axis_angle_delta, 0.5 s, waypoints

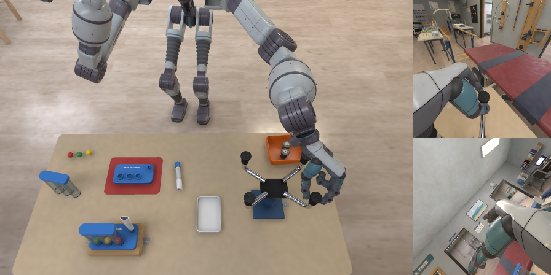R 739 -128 596, 75 64 17, 59 -76 27, 119, tips 21 -14 152, 30 130 154, 6 130 155. L 1079 589 221, 51 -8 -86, -16 -99 0, 15, tips 22 -31 154, 23 -79 155, 9 -55 79. Base. Camera 1459 323 1019, -56 -8 -82, -13 99 -1

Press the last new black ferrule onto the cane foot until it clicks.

right position: 0.0 0.0 0.0
left position: -0.3 -2.0 4.3; gripper: 2.6; thumb: 0.0 0.6 0.0; index: -0.1 -1.0 0.0; middle: 0.0 0.2 1.3
base: 0.0 0.0 0.0
